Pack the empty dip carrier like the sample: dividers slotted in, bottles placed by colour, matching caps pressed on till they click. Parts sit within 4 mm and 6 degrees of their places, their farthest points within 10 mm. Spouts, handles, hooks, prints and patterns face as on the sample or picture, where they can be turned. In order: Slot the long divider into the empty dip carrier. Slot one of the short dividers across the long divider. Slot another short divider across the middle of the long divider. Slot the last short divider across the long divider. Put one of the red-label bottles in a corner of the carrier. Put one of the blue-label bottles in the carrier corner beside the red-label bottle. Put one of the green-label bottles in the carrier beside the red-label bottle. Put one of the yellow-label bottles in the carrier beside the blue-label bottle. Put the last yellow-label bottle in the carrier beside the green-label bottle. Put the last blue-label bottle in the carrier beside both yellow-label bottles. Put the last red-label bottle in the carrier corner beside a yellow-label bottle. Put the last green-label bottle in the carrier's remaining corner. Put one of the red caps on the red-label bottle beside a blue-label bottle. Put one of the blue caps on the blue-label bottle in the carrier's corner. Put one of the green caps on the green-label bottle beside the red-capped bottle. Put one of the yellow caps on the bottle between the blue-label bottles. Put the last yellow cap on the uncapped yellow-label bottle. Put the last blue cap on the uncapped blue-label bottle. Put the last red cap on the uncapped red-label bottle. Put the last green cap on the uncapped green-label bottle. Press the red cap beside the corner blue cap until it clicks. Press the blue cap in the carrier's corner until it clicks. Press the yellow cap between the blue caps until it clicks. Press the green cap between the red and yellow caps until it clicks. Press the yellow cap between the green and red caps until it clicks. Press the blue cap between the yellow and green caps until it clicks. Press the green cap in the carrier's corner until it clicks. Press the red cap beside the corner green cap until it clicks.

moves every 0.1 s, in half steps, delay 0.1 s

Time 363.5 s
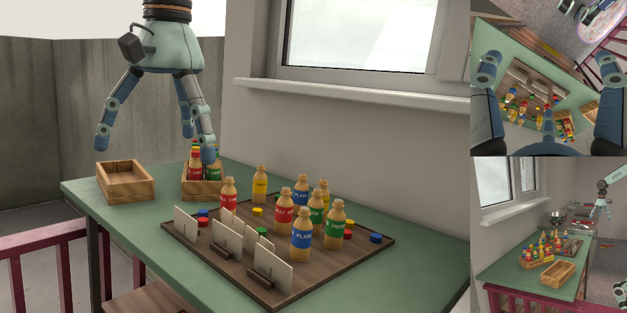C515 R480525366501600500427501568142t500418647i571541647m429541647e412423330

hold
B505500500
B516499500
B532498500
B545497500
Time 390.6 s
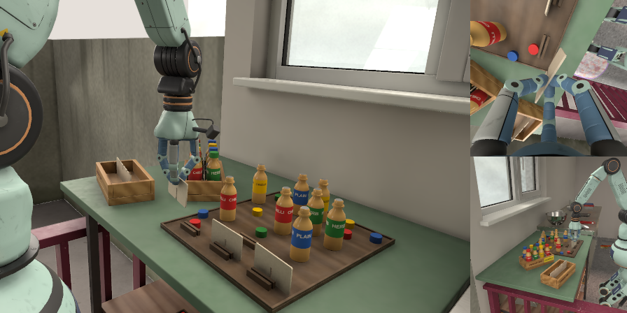C515 R472559435501600500412501453000t500492646i505504645m494505645e449431382

R453480562500538500500
R454486561501538501500
R454488561501536501500
R455490562500536503500i479484482m519485485
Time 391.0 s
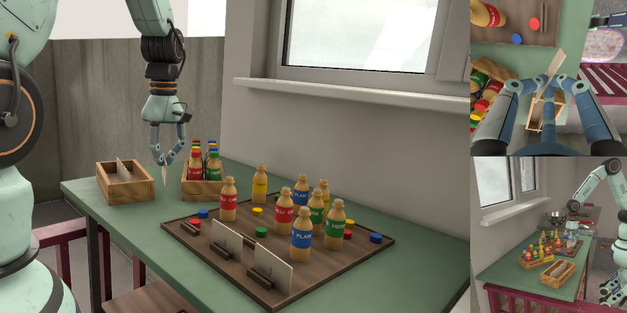C515 R462554448501600500402501479000t500492646i505504645m494505645e446433386

R455490562499538501500
R454490561500538500500
R454488561503538500500
R454488561501538501500
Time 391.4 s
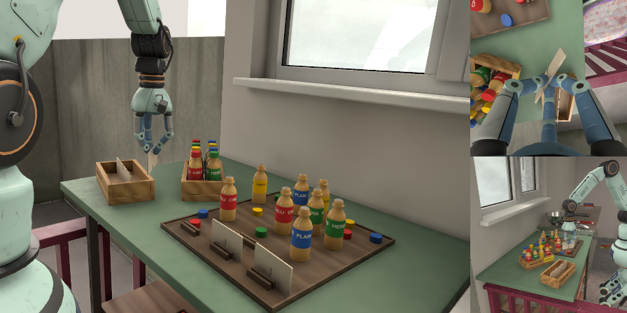C515 R452552462501600499400501507000t500492646i505504645m494505645e443436394

R454488561500538500500i480483482m518485485
R454490561500538500500
R454490561501536501500
R454488561501536501500
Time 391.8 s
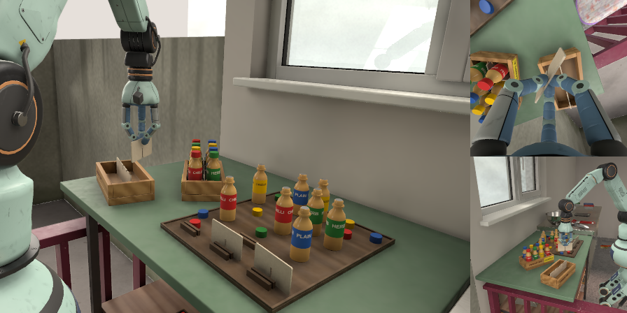C515 R442549475501600500406501535000t500491646i505504645m494505645e439441402

R454488561501538501500
R454490561500538500500
R454492564500538500500
R454496564501536501500m517484485
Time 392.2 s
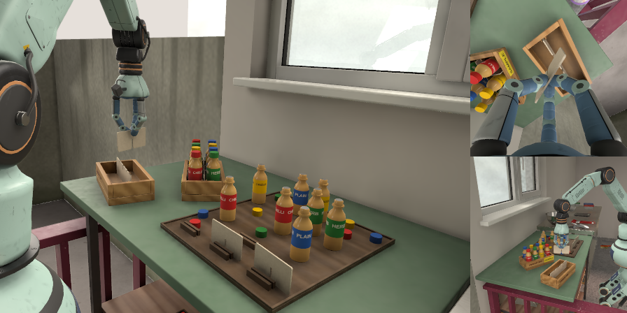C515 R432547488501600500420501560000t500491646i505504645m494505645e434447410

R454504561501536501500
R455514559501536499500
R461536553501534499500
R466552544501528501500t501520487i481482482
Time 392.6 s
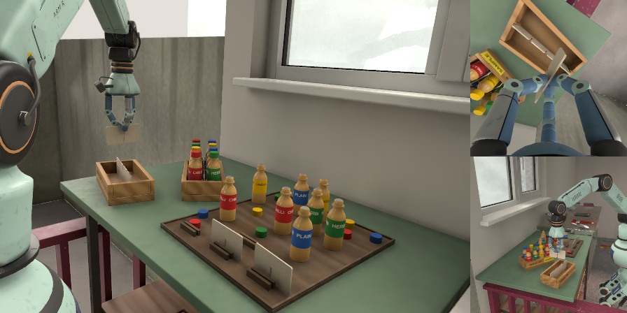C515 R422547502501600500440501580000t500491646i505504645m494504645e429458420

R479558527501516501500
R492552512501506501500
R497530503t501521487m516484486
R500510500
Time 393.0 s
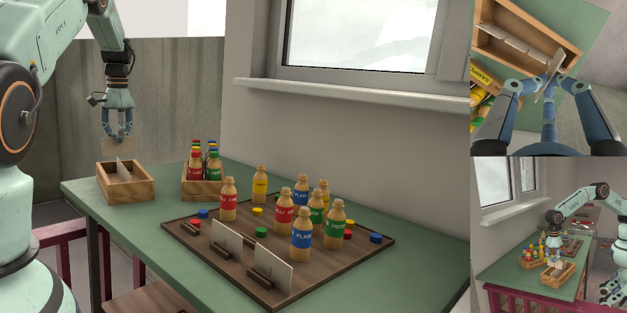C515 R417559508500600500451500587000t500491646i505504645m494504645e426468427

hold
hold
R504504498497506500500
R507510498496510499500
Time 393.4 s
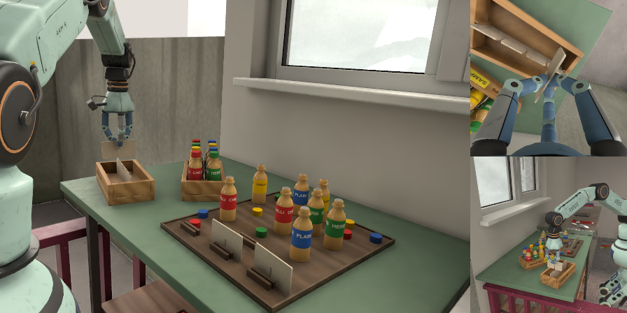C515 R417560508500600500451500587000t500491646i505504645m494504645e426469427

R506516500496508499500
R501520499
R500524500t501521487i482482483m515484487
R500526500
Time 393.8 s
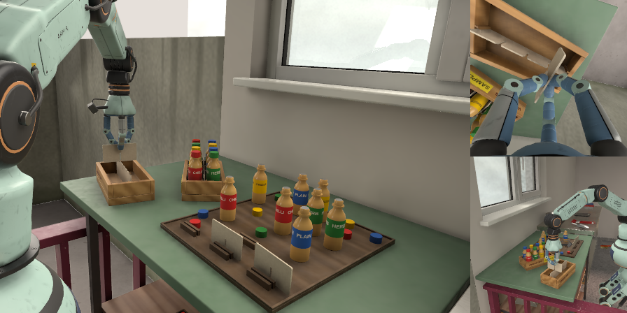C515 R418563508500600497456502590000t500491646i505504645m494504645e426471428

R500530500
R500532500
R500526500
R500518500t501521486m514484487
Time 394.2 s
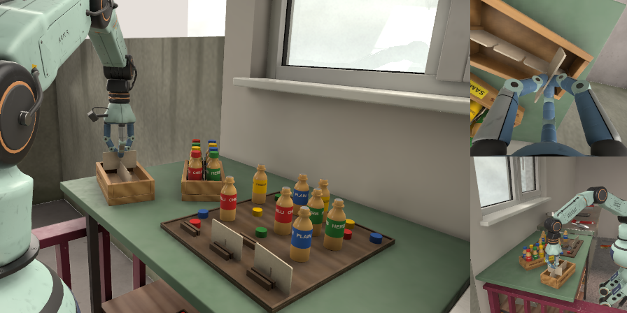C515 R418569508500600497456502590000t500491646i505503645m494504645e426474430

R500510500
hold
hold
R500504500t501511494i490491493m507492495
Rt500500501i499500500m501500500
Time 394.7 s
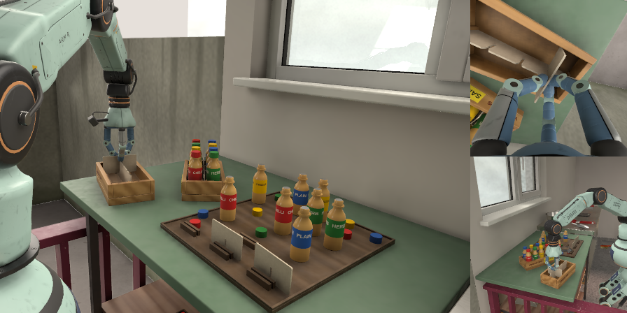C515 R418572508500600498456502590000t500491646i505503645m494504645e426475430

Rt500498500i502501500m498501500
Rt500496500i504502500m497502500
R500502500t500489500i511505500m490504500
R500494500t500488500i513506500m488505500
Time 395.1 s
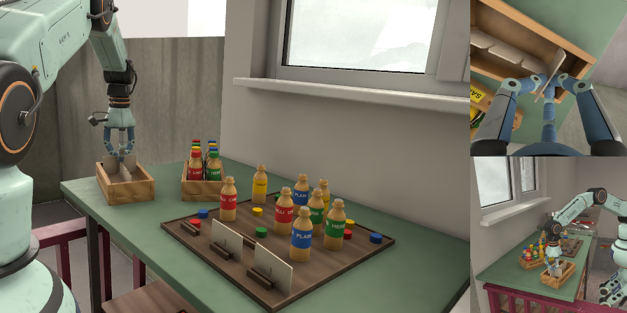C515 R418572508500600498456502590005t500488646i507506645m492506645e426475430

R500482500t500488501i512506501m490504501
R499472501t500496500i505503501m496502501
R494478513503500500500t500501500i501500501
R489490525506500500500
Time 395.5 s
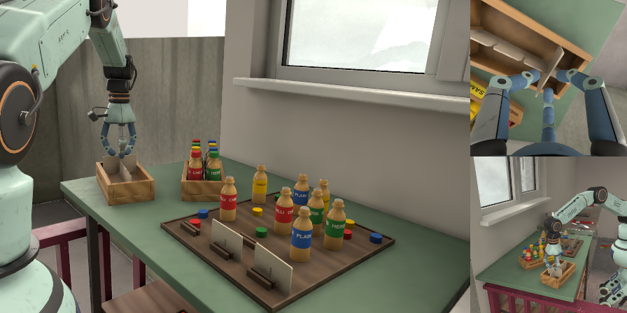C515 R417568508500600498456502590028t500476646i519511646m481510646e426474430

R490508523t500502500
R495522512501500499500
R497528503501500499500
R499528501
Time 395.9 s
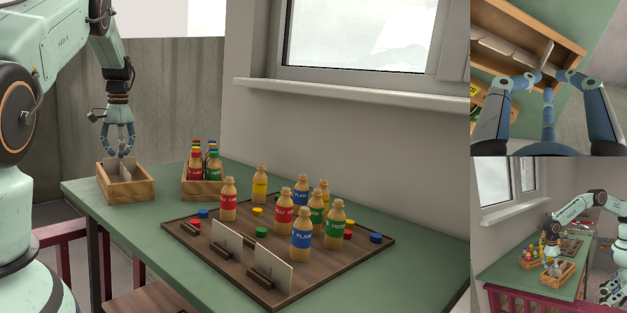C515 R416570512501600500456501590026t500479646i518510647m482510646e425477431

R500530500
R500528500
R499528501t500498502
Rt500496503
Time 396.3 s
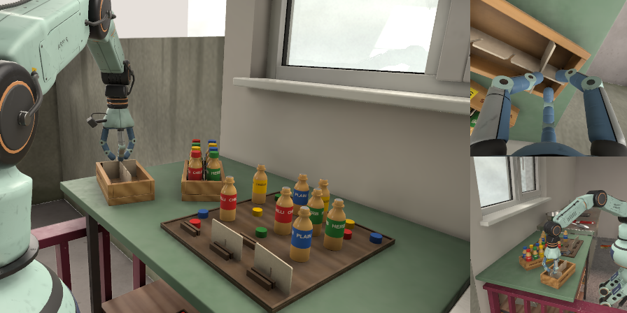C515 R416572512502600500456500590023t500482644i518510647m482510646e424479432

Rt500495504
Rt500495505
Rt500494505
R499532504t500493505
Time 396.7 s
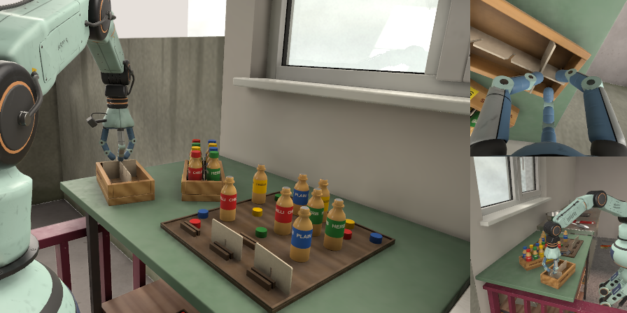C515 R416572512502600500456501590024t500482645i518510647m482510646e424479432

R499538504
Rt500492505
Rt500491505
hold
R499540504t500490506
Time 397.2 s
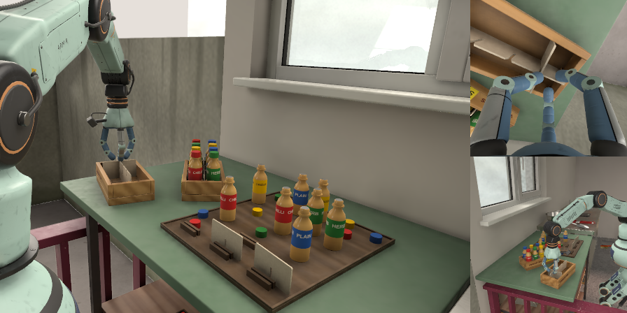C515 R416572512502600500456501590024t500482645i518510647m482510646e424480432

R499536504t500493504i499500500
R499520504t500499501i495497498m504498498
R499500504t500503499i491495496m509495496
R500478503t500498501i500500501m500500501
R503454497t500498502i503502502
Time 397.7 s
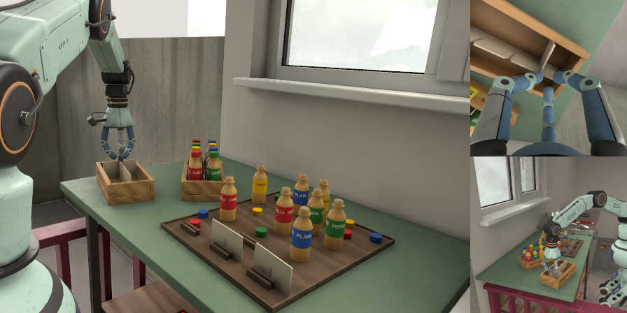C515 R416572512502600499456501590016t500482646i513507644m487508644e424479432

R515438484501506501500i505503502
R529436467501512501500t500499501
R548450446500520500500
R562466430500528500500
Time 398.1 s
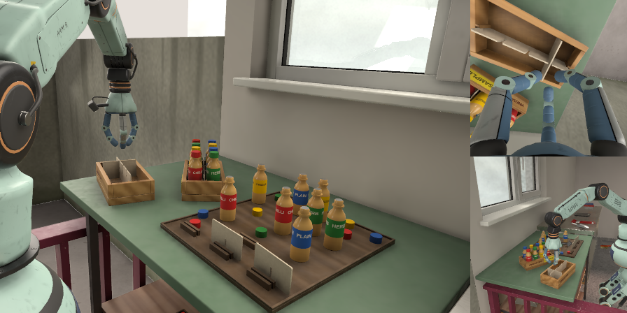C515 R422558505501600501464500593024t500480647i517510646m483510647e428464424

R570484421500532500500
R572496419500532500500
R572502419499532501500
R572502419497532500500
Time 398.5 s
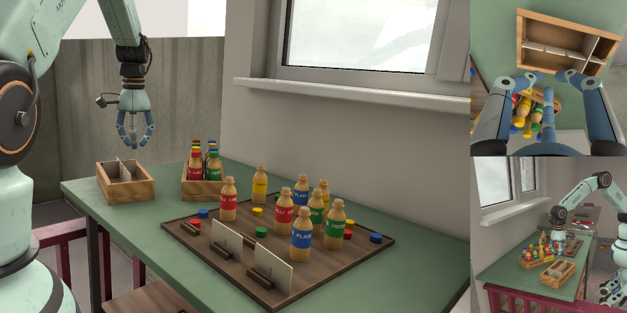C515 R435556490501600502484499599024t500480647i518510646m483510647e435453415

R573502418499532499500
R573504418499532499500
R573504418500532500500
R573504421500532500500
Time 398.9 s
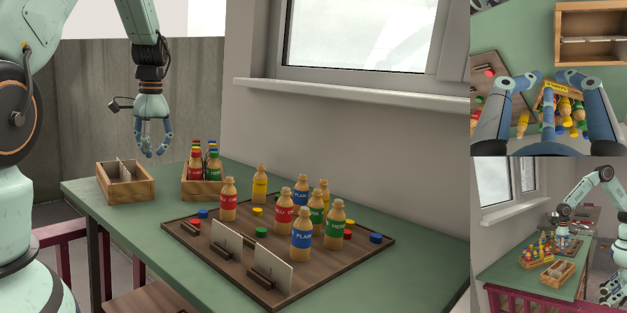C515 R451557472501600501508499600024t500480647i518510646m483510647e442443404

R573504421499530499500
R573504418499532499500
R572504419499532499500
R573504418497532500500
